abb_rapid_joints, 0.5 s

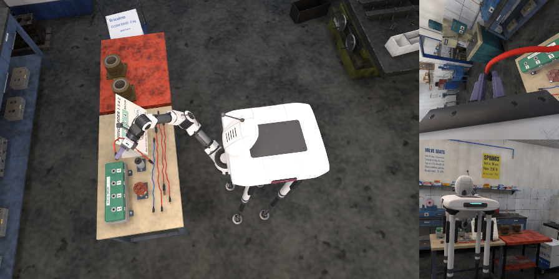R joints 55 113 -43 79 104 -77 60, 795 -3 692, 71 50 -49, 1 -71 -71, 15. Torso joints 684. Base. Camera 353 579 2018, -2 -42 -91, -99 12 -3
MoveAbsJ [54.9,112.6,-42.9,78.8,103.8,-77.4,60.3], vmax, fine, tool0;
g_MoveTo 14.6;
Set_torso [683.7];
Set_base [0.0,0.0,0.0];

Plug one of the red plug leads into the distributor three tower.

MoveAbsJ [54.8,112.7,-43.0,78.7,103.8,-77.5,60.2], vmax, fine, tool0;
g_MoveTo 0.0;
Set_base [1.8,0.6,0.0];
